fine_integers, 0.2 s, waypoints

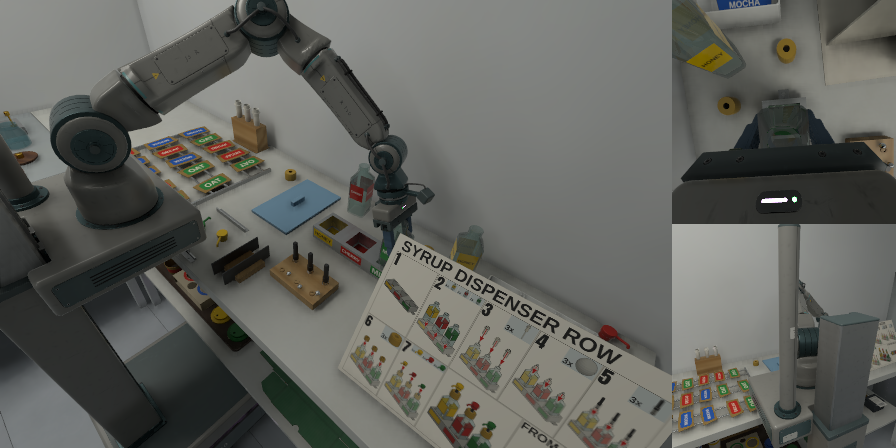R 478 -455 105, 0 -34 -94, -100 0 1, 58. Base. Camera -74 -706 648, 59 49 -64, 67 -74 6
47834,-45526,10506,20349,-20244,3531,5774,0,0,0

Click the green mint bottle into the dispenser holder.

47777,-45391,9304,20359,-20250,3523,4739,-24,0,-3
